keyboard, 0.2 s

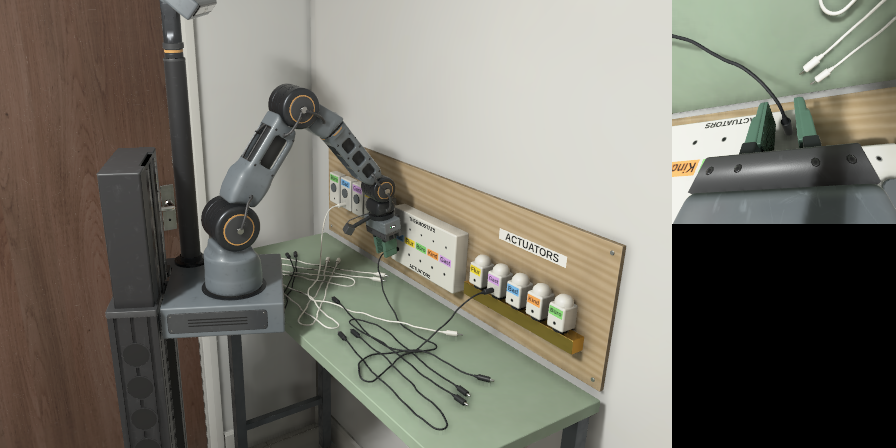R 137 717 1717, 14 99 8, -52 0 86, 27. Base. Camera 837, 0 35 94, 100 0 0

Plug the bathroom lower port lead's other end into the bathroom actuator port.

> a14 r18 s9
